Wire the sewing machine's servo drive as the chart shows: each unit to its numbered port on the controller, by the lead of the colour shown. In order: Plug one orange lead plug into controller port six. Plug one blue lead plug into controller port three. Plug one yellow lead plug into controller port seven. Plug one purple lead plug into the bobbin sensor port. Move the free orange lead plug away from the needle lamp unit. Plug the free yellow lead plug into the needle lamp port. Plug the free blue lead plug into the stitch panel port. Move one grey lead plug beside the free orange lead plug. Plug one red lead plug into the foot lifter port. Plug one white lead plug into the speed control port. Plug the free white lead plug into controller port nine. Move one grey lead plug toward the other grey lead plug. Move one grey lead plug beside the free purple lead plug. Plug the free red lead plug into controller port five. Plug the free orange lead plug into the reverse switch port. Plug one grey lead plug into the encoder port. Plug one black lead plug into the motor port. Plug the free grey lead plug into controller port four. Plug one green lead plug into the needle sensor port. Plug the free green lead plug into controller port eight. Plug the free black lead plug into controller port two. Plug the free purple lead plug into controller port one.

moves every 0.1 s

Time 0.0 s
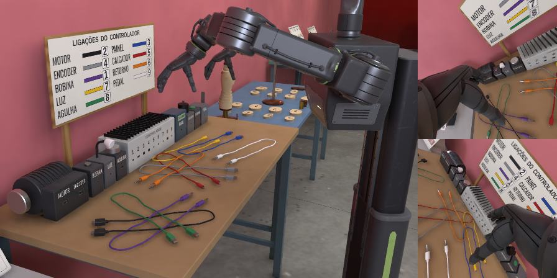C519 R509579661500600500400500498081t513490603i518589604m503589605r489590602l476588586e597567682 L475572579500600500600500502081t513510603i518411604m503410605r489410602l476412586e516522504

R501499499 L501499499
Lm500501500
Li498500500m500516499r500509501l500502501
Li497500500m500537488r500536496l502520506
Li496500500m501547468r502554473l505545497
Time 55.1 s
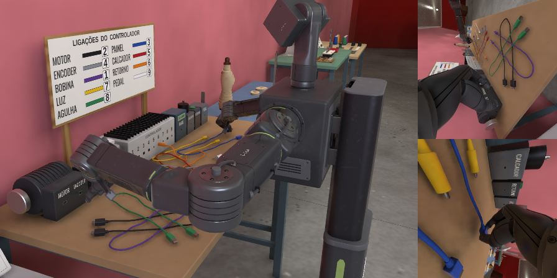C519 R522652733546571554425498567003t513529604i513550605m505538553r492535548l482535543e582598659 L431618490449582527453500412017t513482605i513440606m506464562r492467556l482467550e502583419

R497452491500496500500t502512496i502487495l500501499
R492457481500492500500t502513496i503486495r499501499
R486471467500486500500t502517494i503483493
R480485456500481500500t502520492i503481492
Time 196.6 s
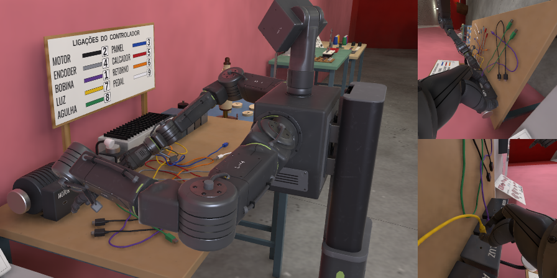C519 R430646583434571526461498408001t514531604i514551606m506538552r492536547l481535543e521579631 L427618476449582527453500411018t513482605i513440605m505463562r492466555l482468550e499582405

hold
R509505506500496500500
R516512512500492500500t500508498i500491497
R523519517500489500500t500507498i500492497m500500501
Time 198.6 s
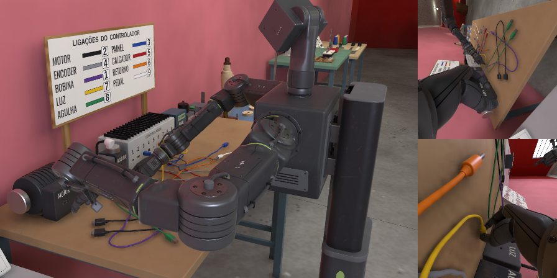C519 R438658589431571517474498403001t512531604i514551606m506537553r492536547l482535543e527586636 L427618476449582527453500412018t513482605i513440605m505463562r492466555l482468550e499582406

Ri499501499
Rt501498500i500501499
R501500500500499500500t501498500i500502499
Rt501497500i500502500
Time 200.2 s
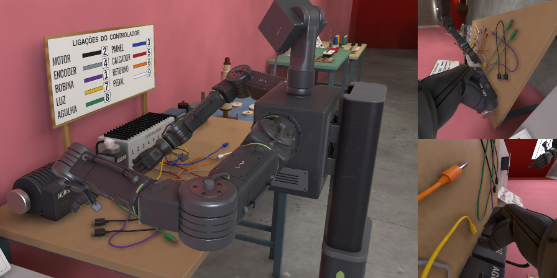C519 R440649588431571517475498403014t513521604i513558605m505537562r492533555l482533550e529577637 L427618476449582527453500412018t513482605i513440605m505463562r492466555l482468550e499582406

R503493500
hold
hold
hold
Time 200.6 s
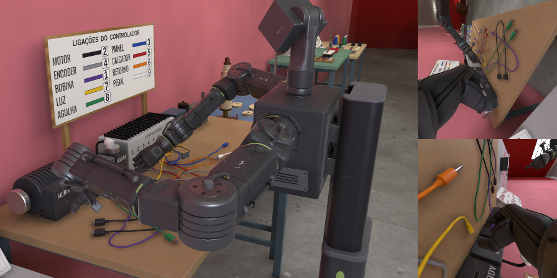C519 R441647588431571516475498403016t512519604i513559605m505537562r492533555l482533550e529575637 L427618476449582527453500412018t513482605i513440605m505463562r492466555l482468550e499582406

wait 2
R499506498500498500500
R496513496500496500500
R494519495500494500500
R493522496500494500500
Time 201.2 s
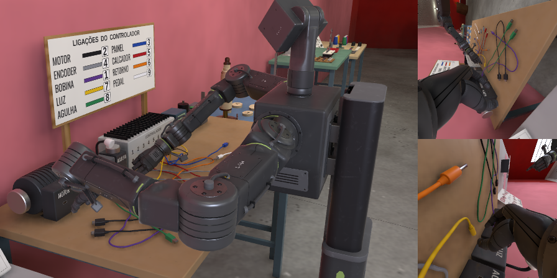C519 R439650587431571514478498402016t512519604i513559605m505537562r492533555l482533550e527577636 L427618476449582527453500411018t513482605i513440605m505463562r492466555l482468550e499582405

R494522498
R496520499
R498514500
hold
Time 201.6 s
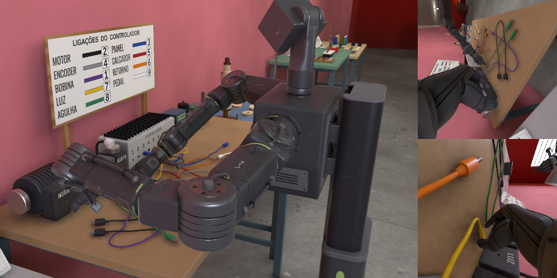C519 R437657586431571512482498402016t512519604i513559605m505537562r492533555l482533550e524583634 L427618476449582527453500411018t513482605i513440605m505463562r492466555l482468550e499582405

R501503500
hold
R501500501
hold
Rt501500501
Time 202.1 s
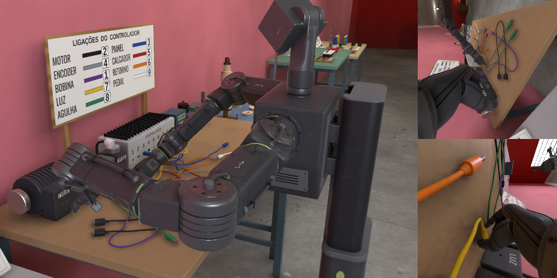C519 R437658586430571512482498402016t512519604i513559605m505537562r492533555l482533550e524583634 L427618476449582527453500412018t513482605i513440605m505463562r492466555l482468550e499582406

hold
Rt501504500i500496500
Rt501505500
R501501500t501506500i500496500
Ri500495500
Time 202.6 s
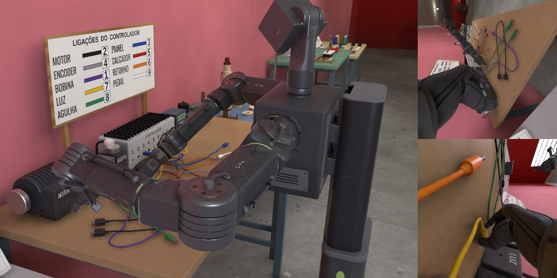C519 R437658587430571512482498402011t512523605i513556605m505537562r492533555l482533550e524583634 L427618476449582527453500412018t513482605i513440605m505463562r492466555l482468550e499582406

Rt501505500
Rt501506500i500495500
Rt501506500i500494500
Rt501506500i501494500
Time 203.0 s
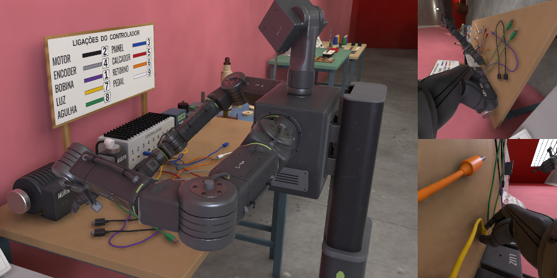C519 R437658586430571512482498402004t512528605i513553606m505537562r492533555l482533550e524584634 L427618476449582527453500412018t513482605i513440605m505463562r492466555l482468550e499582406

Rt501506500i501493500
Rt501504498i501494498
Rt502510496i502489496m500500498r500501498l500500499
Rt502515494i503483493m500500497r500500497l500500498
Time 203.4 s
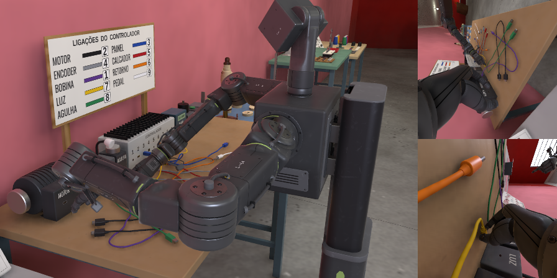C519 R437658586430571511482498402002t512530605i513551606m505537562r492534555l482533550e524584634 L427618476449582527453500411018t513482605i513440605m505463562r492466555l482468550e499582406

Rt502516494i503483493
Rm500500497r500500498l501500498
R501500502r500500498l501501498
R501497502m500500497r500500498
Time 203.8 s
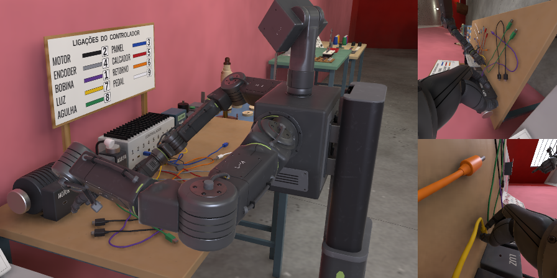C519 R437658586430571511482498402001t512531604i513551606m505537559r492534552l483533547e524584634 L427618476449582527453500412018t513482605i513440605m505463562r492466555l482468550e499582406

R501493501r500500498l500500498
R501482500t501513496i502486495m500500497r500500498l500500498
R502471500t501508498i502490497r500500498
R502466500t501507498i502492498m500500498r500501498l500500498
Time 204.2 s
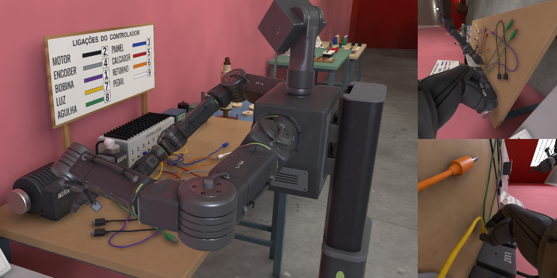C519 R437655586430571512482498402001t512530605i513550606m505537556r492534550l482534545e524579634 L427618476449582527453500412018t513482605i513440605m505463562r492466555l482468550e499582405

R502468500i501492498m500500498l500501499
R501478500m500500499
Rr499501500
hold
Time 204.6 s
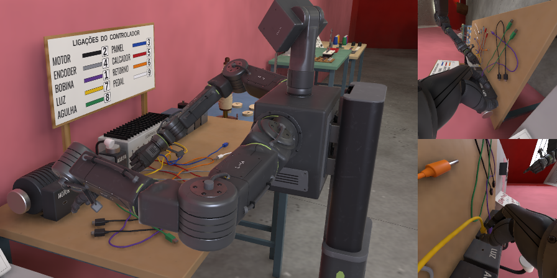C519 R437645586430571512482498402002t512530605i513551606m505537554r492535548l482535544e525572634 L427618476449582527453500412018t513482605i513440605m505463562r492466555l482468550e499582406

R501499501
hold
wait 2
R499499498500503500500t501509497i502490497
R496499495500507500500t501511497i502488496
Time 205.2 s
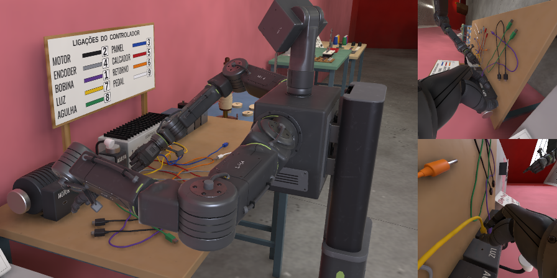C519 R437645586431571512481498402002t512530605i513551606m505537554r491535548l482535544e525572634 L427618476449582527453500412018t513482605i513440605m505463562r492466555l482468550e499582405

R491499491500513500500m500500499r500501499l500500499
R488499489501516501500
R487501492501514501500t501511496
R489503496500510501500t501514495i502487495
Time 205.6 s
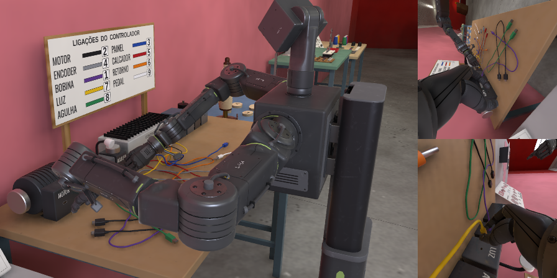C519 R433645584433571523467499406002t512529605i513550606m505538553r491536548l482535543e522576632 L427618476449582527453500411018t513482605i513440605m505463562r492466555l482468550e499582405

R492503499t501512496i502489496m500500499r500500499
R496502500500503500500
hold
hold
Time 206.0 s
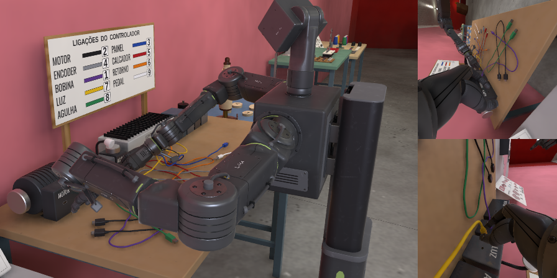C519 R431646583434571526462499408002t512530605i514550606m505538553r491536547l482535543e521578631 L427618476449582527453500412018t513482605i513440605m505463562r492466555l482468550e499582406

hold
R501500500500500501500
hold
hold
